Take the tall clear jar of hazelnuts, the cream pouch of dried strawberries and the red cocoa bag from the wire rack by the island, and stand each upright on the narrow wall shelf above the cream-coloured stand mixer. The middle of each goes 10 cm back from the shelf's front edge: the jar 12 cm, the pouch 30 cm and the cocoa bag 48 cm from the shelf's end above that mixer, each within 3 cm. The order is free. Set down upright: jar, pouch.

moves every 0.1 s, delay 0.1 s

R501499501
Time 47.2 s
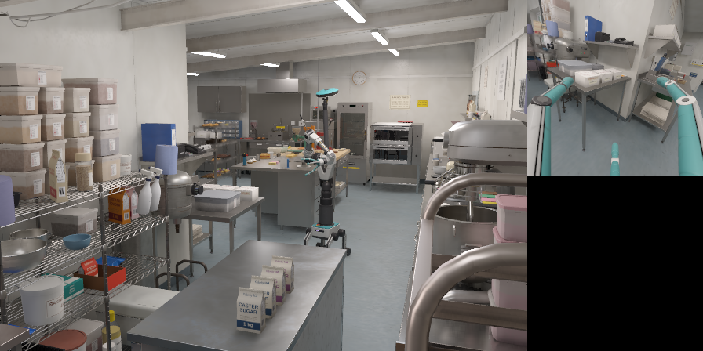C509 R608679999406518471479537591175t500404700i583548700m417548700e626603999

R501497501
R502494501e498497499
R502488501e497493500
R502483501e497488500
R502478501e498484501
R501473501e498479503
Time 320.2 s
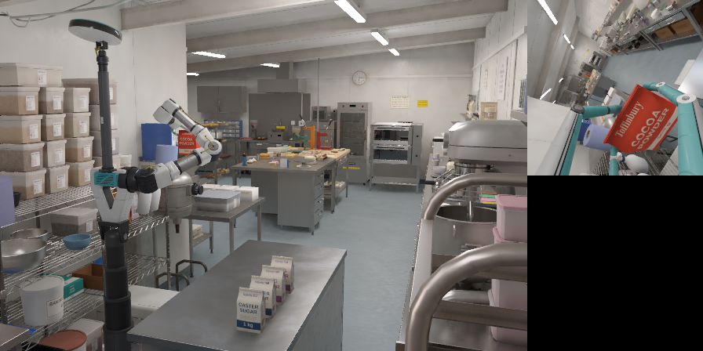C509 R390545999547534582483594471096t500510693i562531700m426539700e424563915

R519464498499518500500e482457486
R517469498499516500500t500501499m547487502e483466489
R512476498500512500500t500501500i453491497e487476491
R507484498500508500500e492485493
R502490498t501500500i452492496
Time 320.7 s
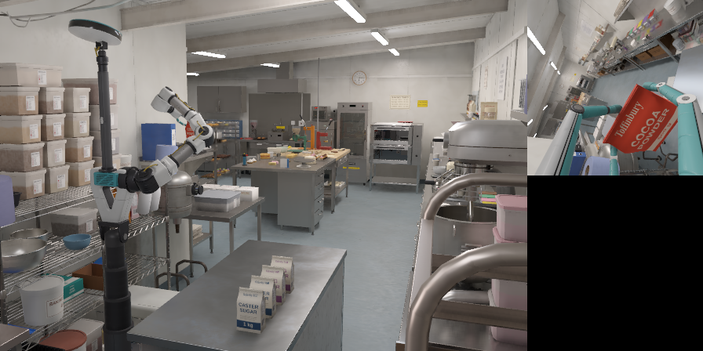C509 R399533999565535568476594475096t500509694i562531700m426539700e416548911

hold
Rm547487502
Rm547488502
Rt500499500
R498498498t500499501i452492496
Rt500513492i458480497m545477503
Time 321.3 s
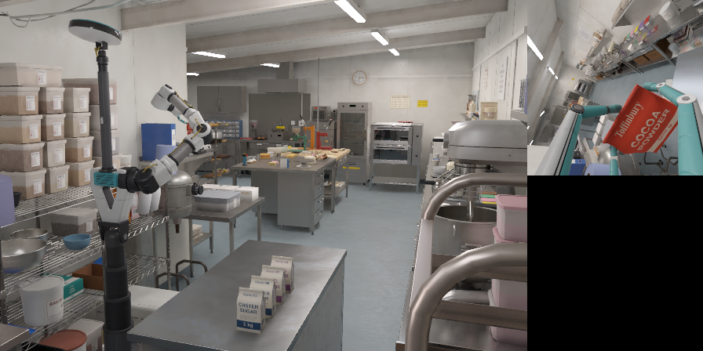C509 R400532999566535566476594475095t500508694i561531700m425540700e415547911

B504498500
Rt500511493m546478503 B513494500
Rt500507497i456482497 B524490500
Rm547480502 B534485500
R503500502t500508496i456483497m546480502 B542481500
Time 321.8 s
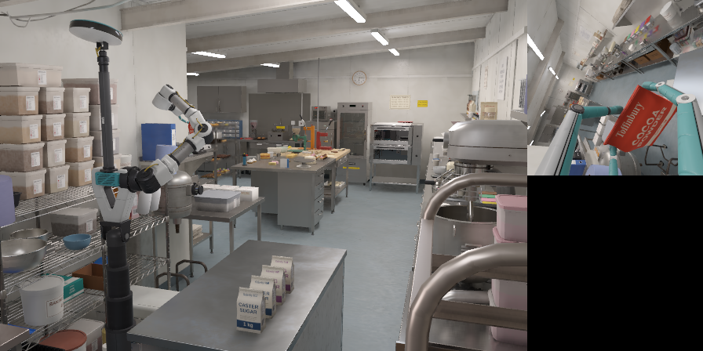C509 R404531999566535566476594475096t500511692i562529700m425538700e423548918

Ri456484497 B550477501
Ri456485497m546481503 B556475501
R498498498500500499500 B561473500
Rt500508496i455486497 B562473500
B562473501
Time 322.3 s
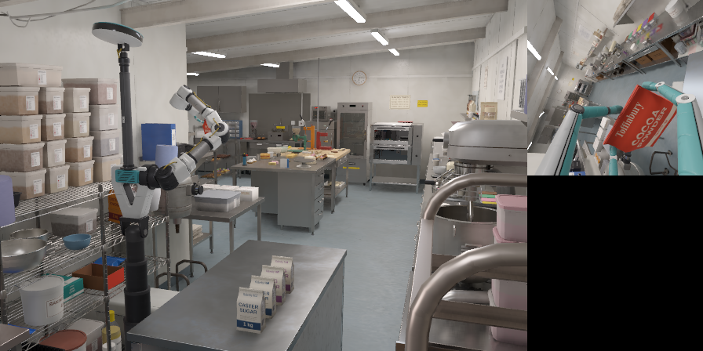C509 R430532999566535566476594475096t500511692i562529700m425538701e445548941

Rt500507497m547482503 B560474501
B556475500
Ri455486497 B549478500
B542481500
Ri454487497m547483503 B533485500
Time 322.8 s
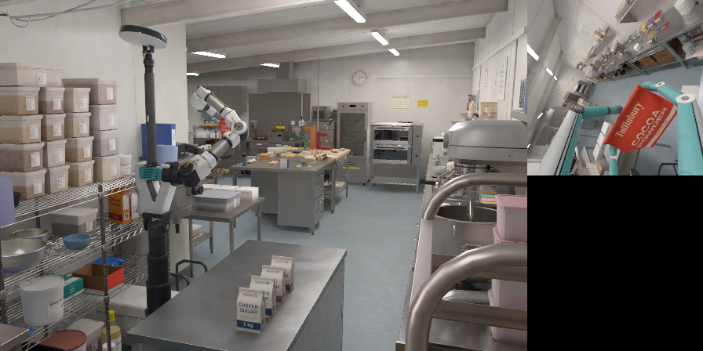C509 R450532999566535566476594475096t500511692i562530700m425538700e466547963

R494496497 B523490500
Rt500506497 B511495501
Rm548483502
hold
Ri454487496
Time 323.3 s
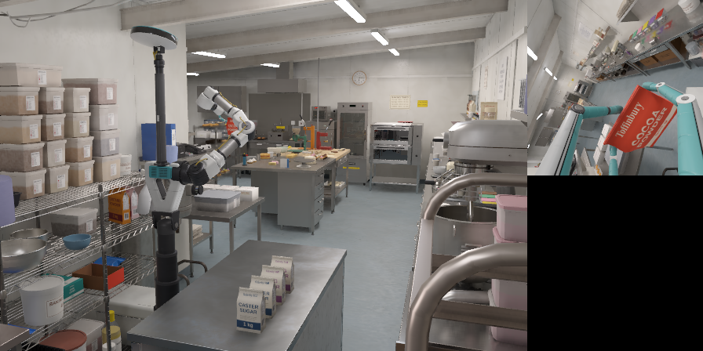C509 R455532999566534566476594475097t500511692i561530700m425539700e470547969

Rt500505497
hold
Rt500505498i453488496
Rt500504498m548483502
hold
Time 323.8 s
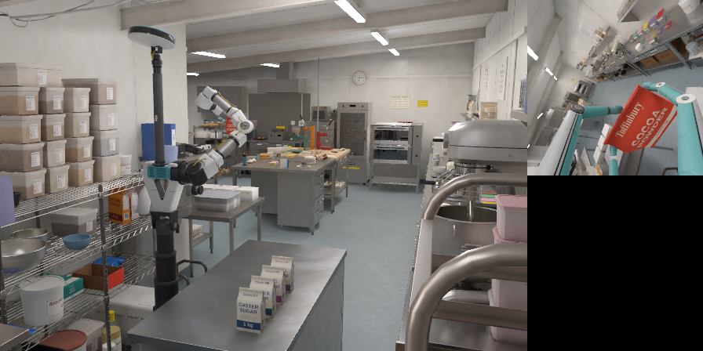C509 R455532999566534566476594475096t500511692i561530700m425539700e470547968

hold
Rt500504498
Rm548484502
hold
Rt500504499
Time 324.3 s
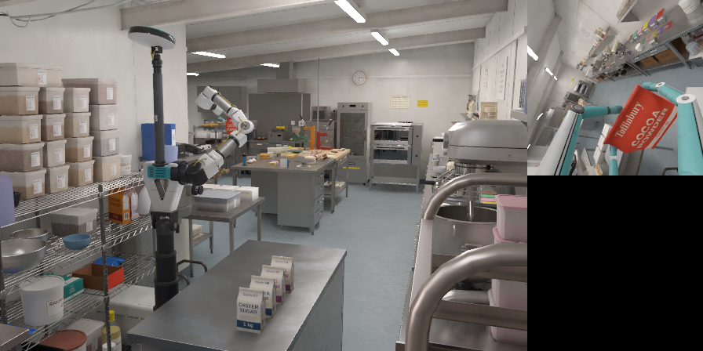C509 R455532999566534566476594475096t500510692i561530700m425539700e470547968

Rt500503499i453489496 B503500500
B509500500
B516500500
B522500500
B528500500
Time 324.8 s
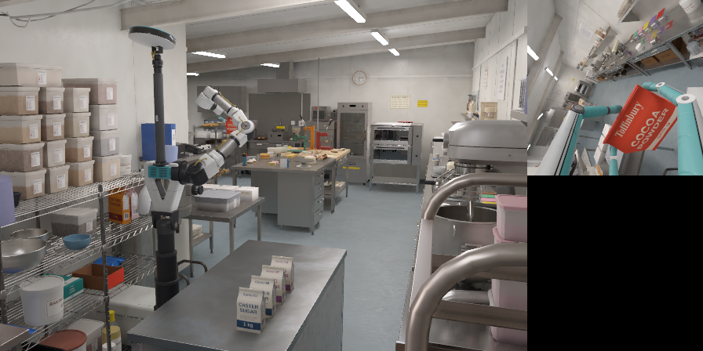C509 R456532999566534566476594475096t500510693i561530700m425539700e472547974

B535500500
B540500501
Rt500503499 B545500501
Ri453490496 B550500501
Rm548485502 B556500500
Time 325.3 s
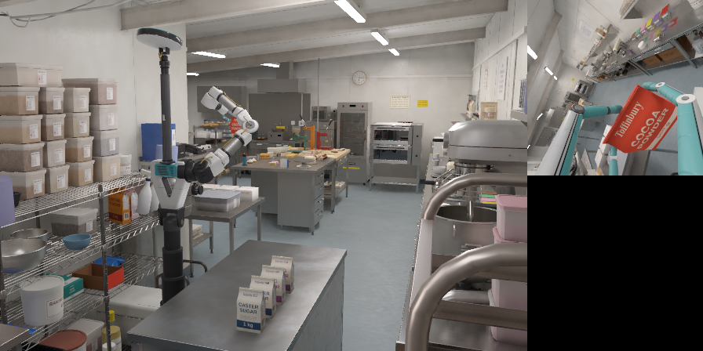C509 R463532999566534567476594475096t500510693i561530700m425539700e480547995

B560500500
Rm547485502 B563500501
B566500501
B569501501
Rt500502499m548485502 B572501500
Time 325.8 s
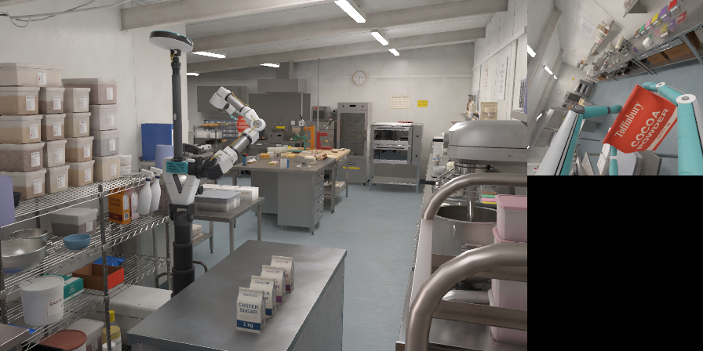C509 R474532999566534567476594475096t500510693i561531700m425539700e491547999

B574500500
Ri453490496 B575500501
Rm547486502 B575500501
B576500501
Rm548486502 B576500501
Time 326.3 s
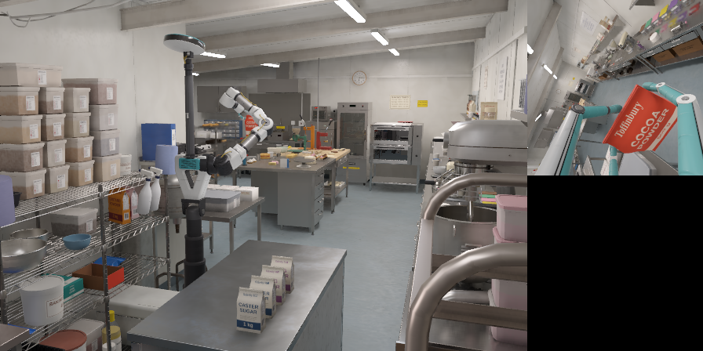C509 R488532999566534567477594475096t500510693i561531700m425539700e504547999

B575500501
Rt500502499 B573500501
Rt500501499i453491496 B571501500
B569501500
B566500501
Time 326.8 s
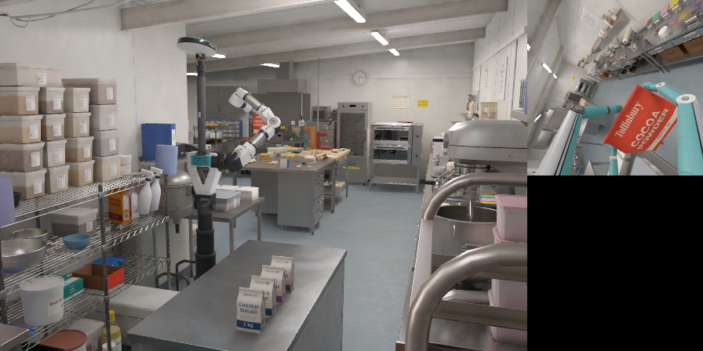C509 R501532999566534567476594475095t500509693i561531700m425539700e517547999

B563500501
Rt500501500 B559500501
Rm547486502 B554500500
B549500500
B544500500
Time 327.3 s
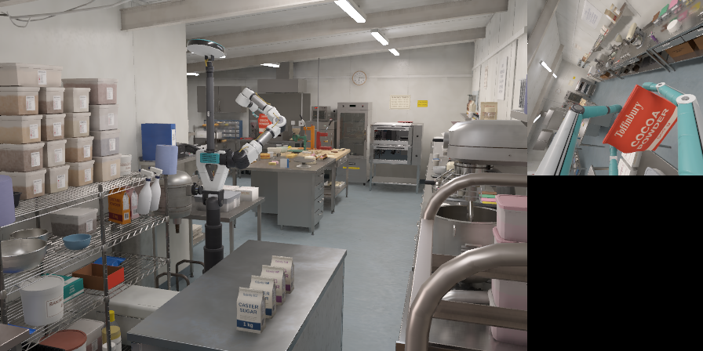C509 R510532999566534567477594475095t500509694i561531700m425539700e527547999

Rm548486502 B539500501
B534500501
B528500500
Rm548487502 B521500500
B515500500
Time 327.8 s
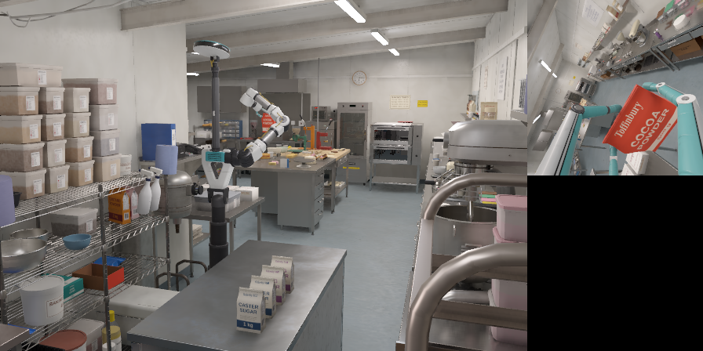C509 R516532999566535567477594475095t500509694i561531700m425539700e532547999

B509500500
B505500499
B508499492
B518496481
Rt500501500i453491496 B531493470
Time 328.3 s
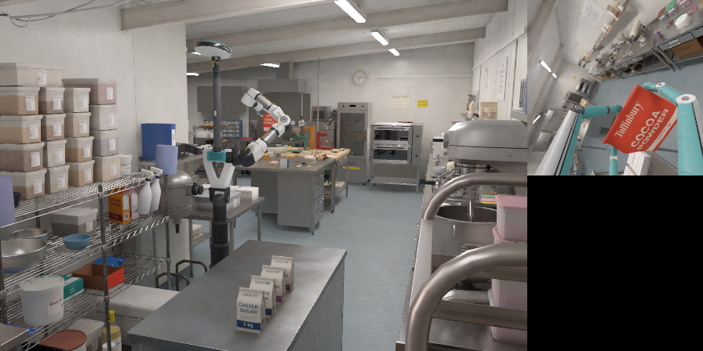C509 R518531999567534566476594475095t500509694i561531700m425539700e536547999

B542491460
B551489451
B558487444
B563486440
B565485437
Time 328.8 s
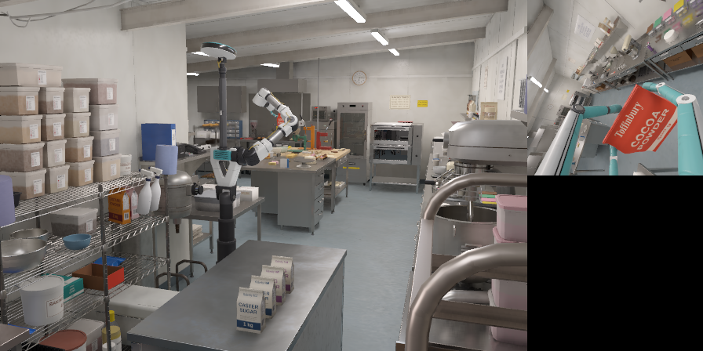C509 R553532999577534554472594480096t500509694i561531700m425539700e556548999

Ri453492496 B566485437
B564485439
B560486442
B554488448
Rm547488502 B546490456
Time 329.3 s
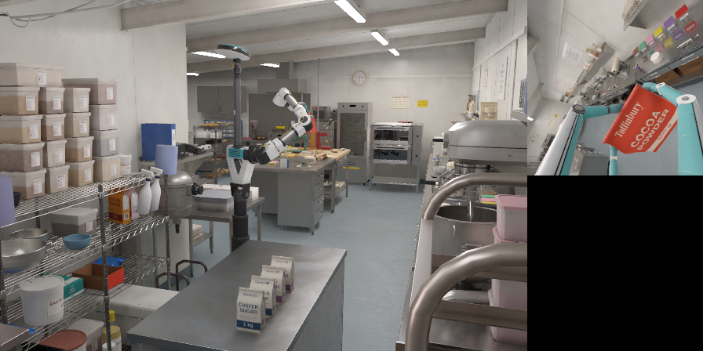C509 R599532999587535536468594486096t500509694i561531700m425539700e579548999

Rt500512492i459480497m546478503 B536493466
B524495476
Rt500510494i458481497 B512498488
Rt500507497i456484497 B504499496
Rt500506497m546479502 B504501500
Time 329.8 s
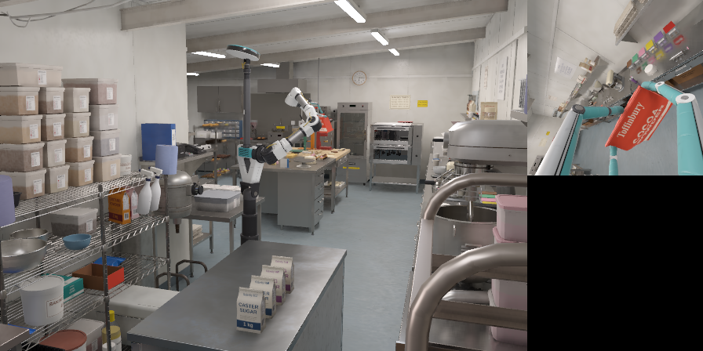C509 R617532999590535528467594489097t500513691i562529700m425538701e586547999

Ri456485497 B507501500
Ri456486497 B512501499
B516500498
Rm546480503 B520501498
Rt500507496m546481502 B524501498
